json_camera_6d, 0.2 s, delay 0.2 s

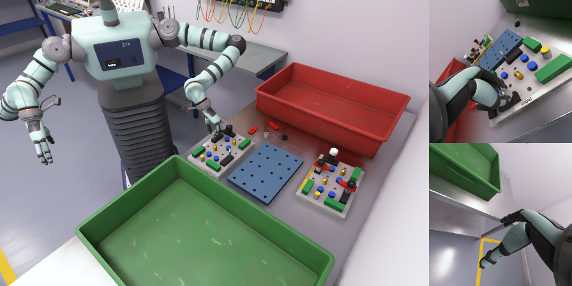R -551 27 873, 3 74 67, 33 63 -71, 81, tips 13 -10 103, 18 89 104, 3 90 105. L -2 -44 1117, 3 74 67, -83 -35 43, 12, tips 14 -27 104, 20 -52 105, 5 -51 105. Base. Camera 783, -3 -74 -67
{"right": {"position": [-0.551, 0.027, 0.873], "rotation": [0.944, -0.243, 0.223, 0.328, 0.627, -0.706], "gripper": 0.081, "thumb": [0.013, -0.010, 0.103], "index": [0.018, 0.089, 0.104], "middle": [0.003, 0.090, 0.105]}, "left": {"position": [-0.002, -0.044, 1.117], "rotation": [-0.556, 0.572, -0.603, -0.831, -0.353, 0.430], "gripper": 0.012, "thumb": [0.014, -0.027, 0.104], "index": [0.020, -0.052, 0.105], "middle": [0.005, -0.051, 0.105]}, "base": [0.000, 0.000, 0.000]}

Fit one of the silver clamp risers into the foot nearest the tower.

{"right": {"position": [-0.551, 0.027, 0.873], "rotation": [0.944, -0.243, 0.222, 0.328, 0.627, -0.706], "gripper": 0.081, "thumb": [0.013, -0.010, 0.103], "index": [0.018, 0.089, 0.104], "middle": [0.003, 0.090, 0.105]}, "left": {"position": [-0.002, -0.036, 1.124], "rotation": [-0.556, 0.572, -0.603, -0.831, -0.353, 0.431], "gripper": 0.000, "thumb": [0.015, -0.040, 0.100], "index": [0.019, -0.046, 0.103], "middle": [0.006, -0.045, 0.103]}, "base": [0.000, 0.000, 0.000]}
